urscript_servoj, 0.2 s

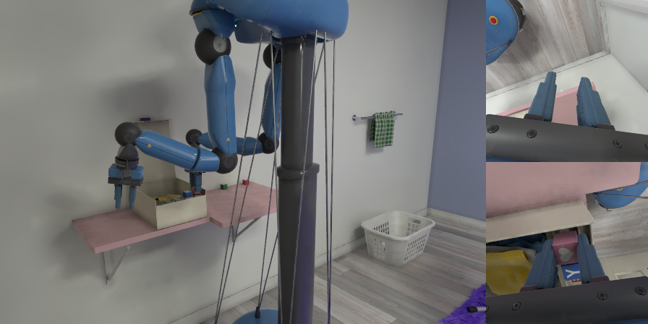R joints -36 0 102 1 -101 -34, 368 -3 129, 0 2 -100, -94 34 1, 29. L joints 60 -10 126 10 -110 -106, 263 457 211, 19 0 -98, 75 64 15, 30. Torso joints 824. Base. Camera -609 1116 556, 53 -82 -21, -84 -54 -1
servoj([-0.6291, -0.0058, 1.7807, 0.0171, -1.7610, -0.5953]) # right
rq_move(177) # right
servoj([1.0530, -0.1690, 2.1950, 0.1819, -1.9217, -1.8545]) # left
rq_move(174) # left
set_torso([0.824])
set_base([0.000, 0.000, 0.0000])

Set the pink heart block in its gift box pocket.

servoj([-0.6298, -0.0052, 1.7755, 0.0171, -1.7565, -0.5948]) # right
rq_move(203) # right
set_base([0.000, 0.000, -0.0001])
